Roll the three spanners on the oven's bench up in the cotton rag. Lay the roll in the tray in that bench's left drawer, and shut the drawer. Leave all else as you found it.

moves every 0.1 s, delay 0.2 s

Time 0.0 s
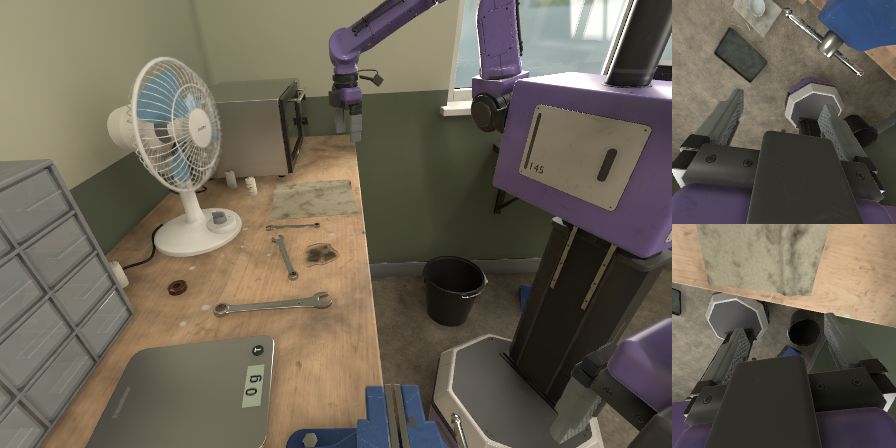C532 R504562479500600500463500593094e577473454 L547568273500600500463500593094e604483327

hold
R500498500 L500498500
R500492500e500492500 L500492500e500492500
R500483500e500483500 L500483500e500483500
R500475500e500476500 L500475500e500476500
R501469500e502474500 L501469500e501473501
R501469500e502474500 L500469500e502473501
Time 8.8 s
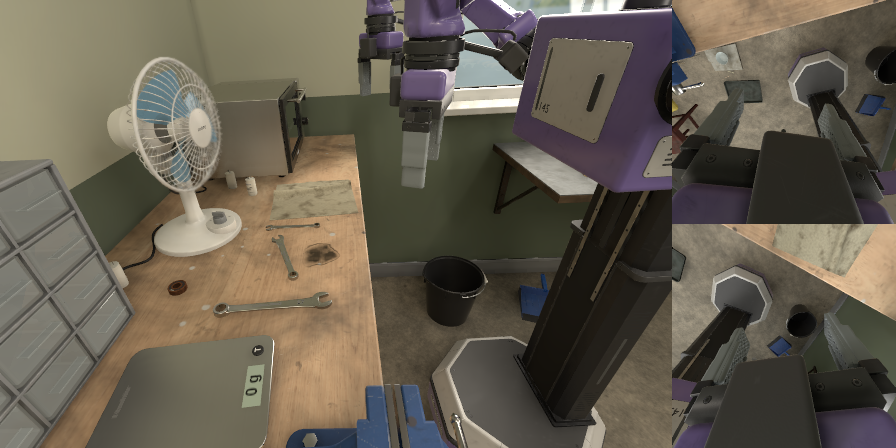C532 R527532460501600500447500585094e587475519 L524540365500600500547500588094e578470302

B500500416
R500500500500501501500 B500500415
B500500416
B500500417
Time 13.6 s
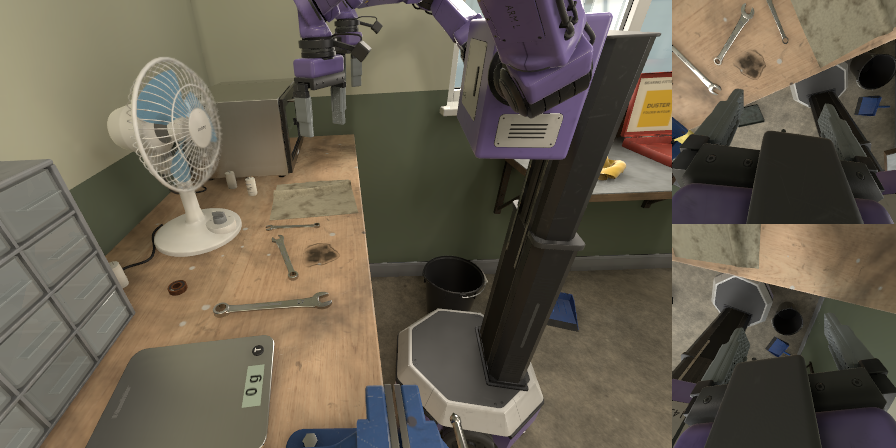C532 R505533510500600500458500591094e572475560 L491540416500600500558500581094e537470346

R501500502 B500500513
L500500502
hold
hold
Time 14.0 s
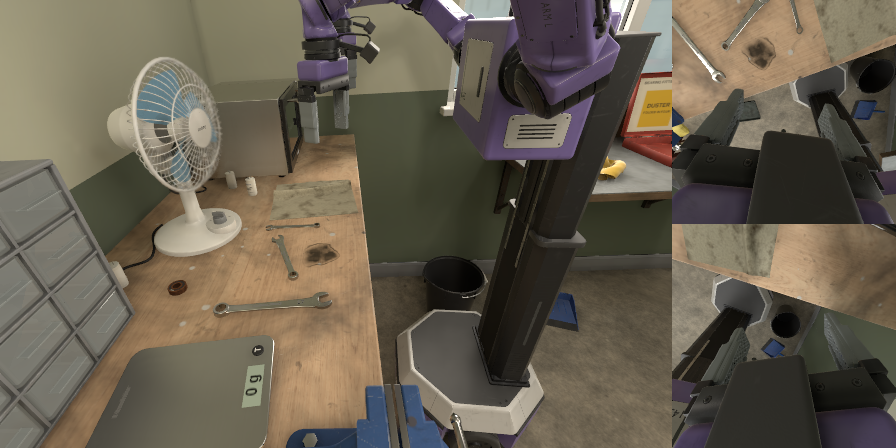C532 R502532505500600500454500589094e567475559 L493540410500600500554500584094e541470343

hold
hold
R498512504500492500492 L490519492500508500488
R496524509500484500484 L479537484500516500477
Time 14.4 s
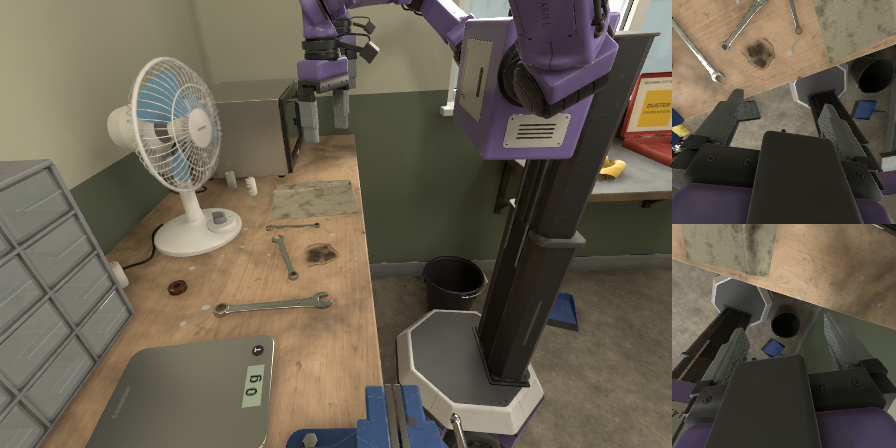C532 R502533505500600500454500589094e567475559 L493540411500600500554500584094e541470344

R494534513500478500500 L470552478500521500500
R493535513500477500492 L467554477500523500488e480535491
R493535513500477500500 L468555477500523500500e480537493
R495535513500477500493 L469554477500523501488e481536495
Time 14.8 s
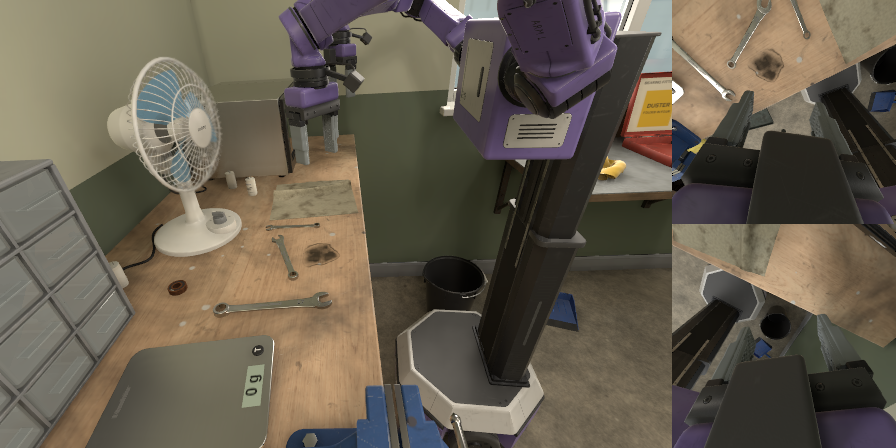C532 R501542509500600500436500576070e565481562 L484555405501600500571500570059e535479341

R496535514500477500500 L470553477500523501500e483534497
R495535514500477500492 L471553477500523501495
R494535514500477500500 L473553479500520501500
R494535513500477501492e498522507 L475550482500516501500
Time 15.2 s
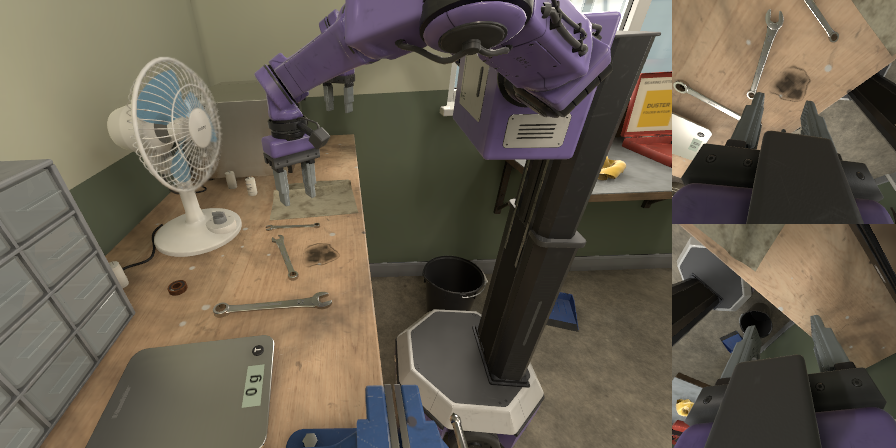C532 R499555514500600500417501555055e564489566 L473574397501600500588499548042e528491341

R494535513500477501500e498524507 L483535488500510501500
R495534513500477501492 L492517494
R495534514500476500500
R495534514500477500492
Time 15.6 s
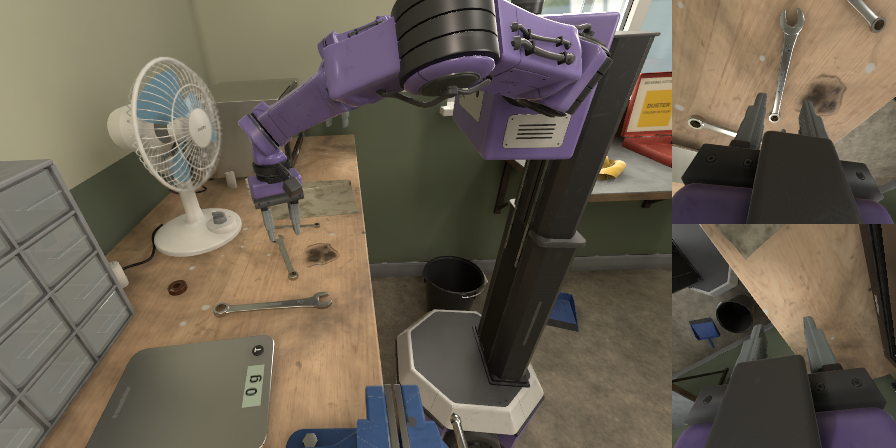C532 R497567518500600500404500529039e563497568 L466587392501600500594499534042e525499342

R495535514501477500500
R494533512501478501500
R496523508500484501500
hold
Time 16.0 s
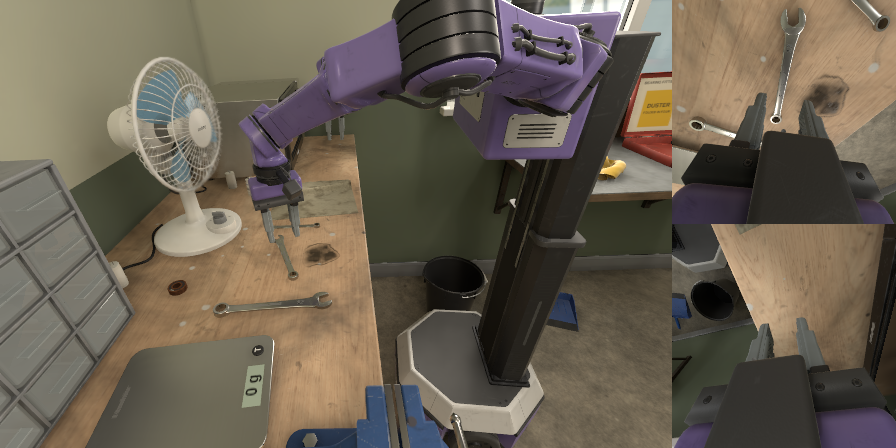C532 R495580523501600500400501501031e562503568 L466587392500600500594500534042e525499342

hold
hold
R500500500
L499503500500500500503
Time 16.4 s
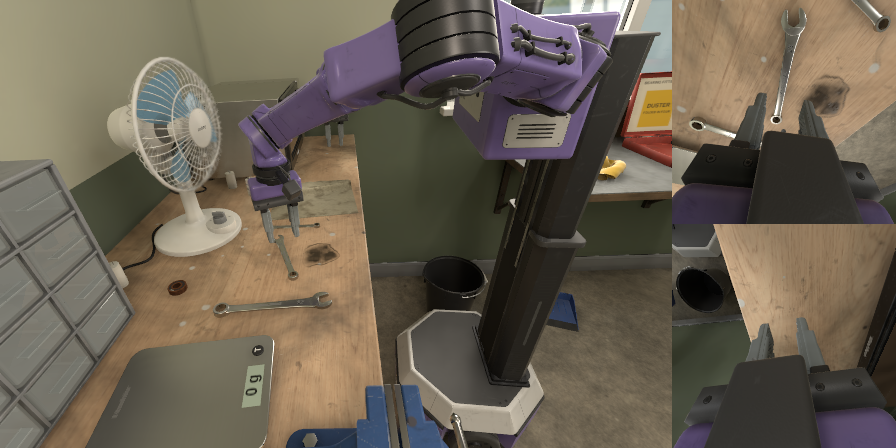C532 R495582524500600500400500494031e562504569 L466587392500600500594500534042e525499342

L498513502
L497525504
L497531505
L497530504500500500503e492516507
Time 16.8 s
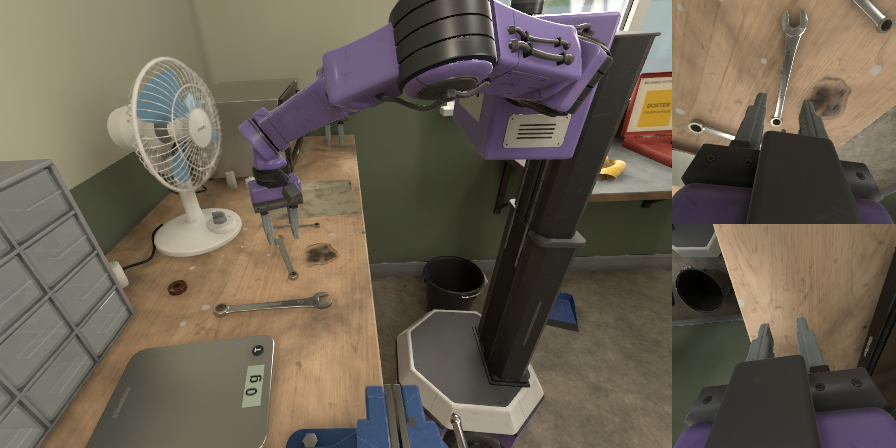C532 R494582524500600500400500494031e562504569 L466591393500600500594500534042e523500343

L498524502500500501503
L500518501500500501494
L500511500
L501508500
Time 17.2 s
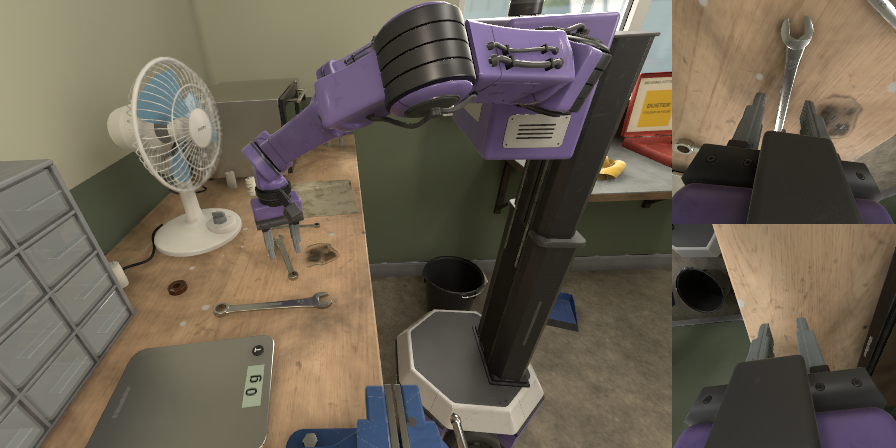C532 R494583524500600500400500494031e562504569 L465601394500600500594500534039e521505346

L500504500
hold
hold
L500501500500500500461
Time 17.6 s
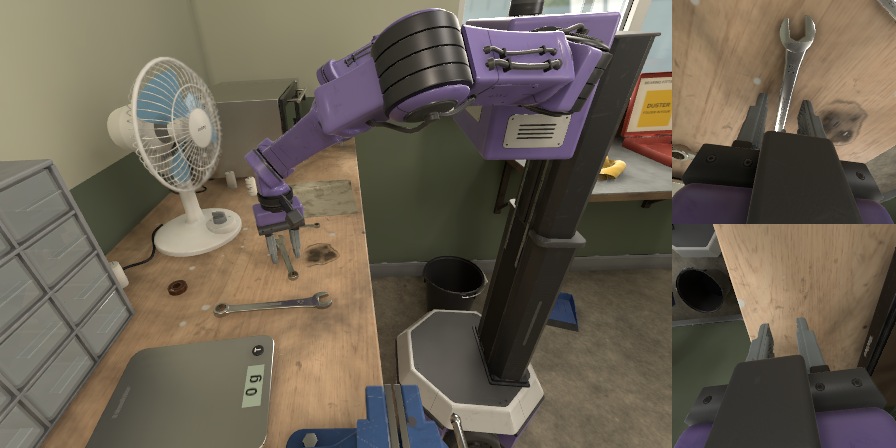C532 R494582524500600500400500494031e562504569 L465602394500600500594500534039e521506346

hold
hold
R500500500
hold
hold
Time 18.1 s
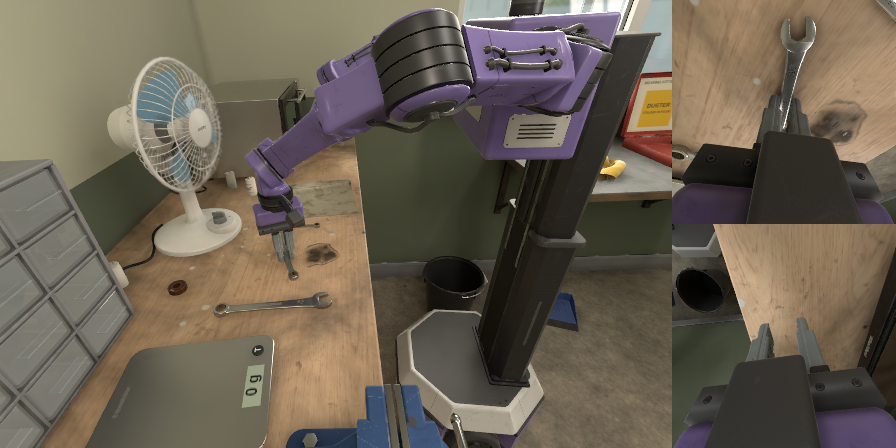C532 R495582524500600500400500494031e562504569 L465602394500600500594500534013e521506346

L500490503
L502472510500501500500
L504455520500502500500
L509449532500503500500e502475506
L512456544500504499500e496480515
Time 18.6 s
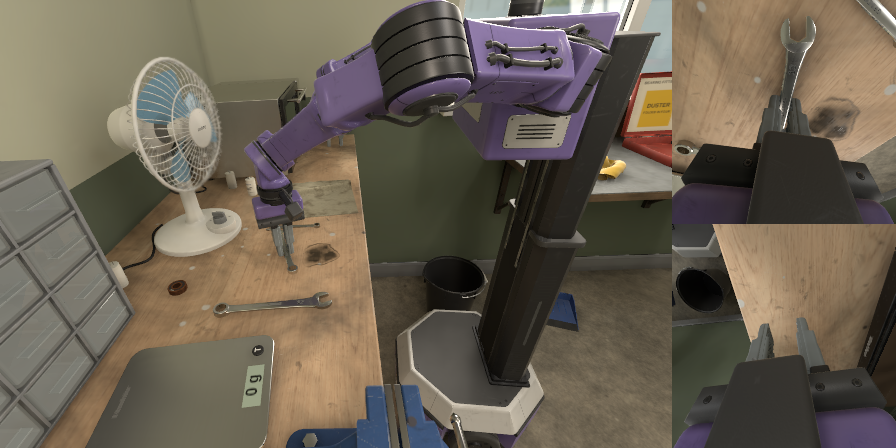C532 R494582524500600500400500494031e562504569 L466595397499600500594500533013e521502346

L514470555500506499500e490485525
L515485562500508499500e485489534
L515494565500508500500e484493539
L516498566500508500500e484497542
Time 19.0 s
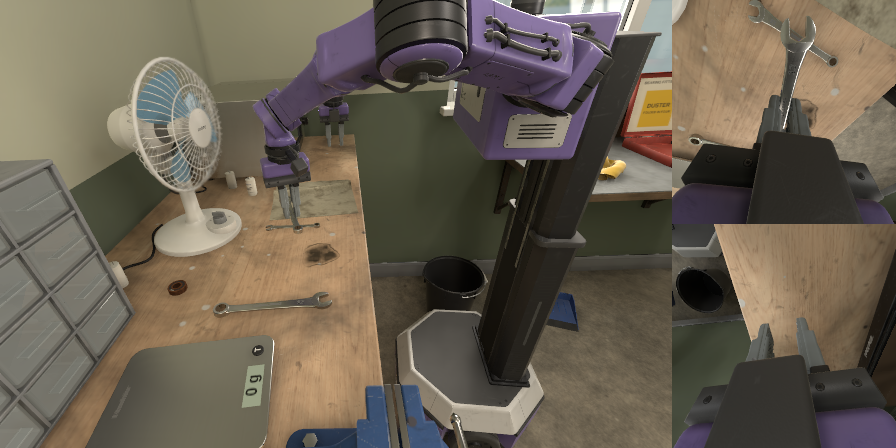C532 R494582524500600500400500494031e562504569 L471583417500600500597500525013e519495354

L517499566501508500500e486498544
L517499566501508500500e487501546
L517499566501508500500e490501548
L516504565501508500500e491507550
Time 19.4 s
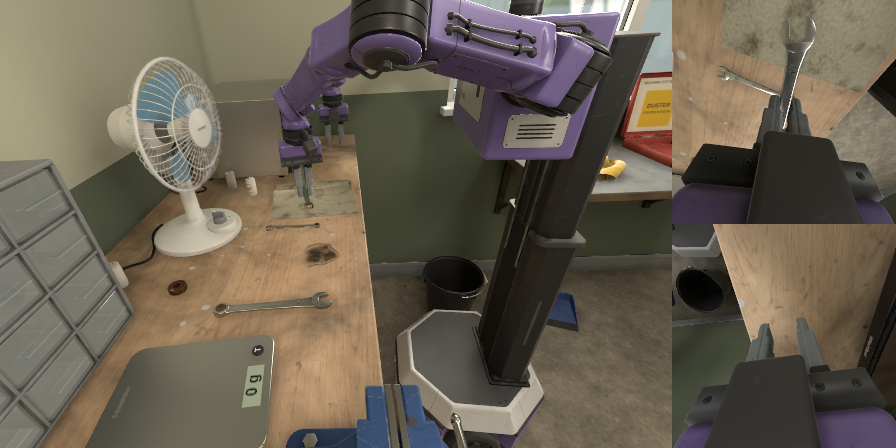C532 R494582524500600500400500494031e562504569 L477582437500600500599500517013e514494370

L516511563501508501500e493512551
L514524556501506501500e495519547
L512540545501504501500e496528542
L507546530e497531532
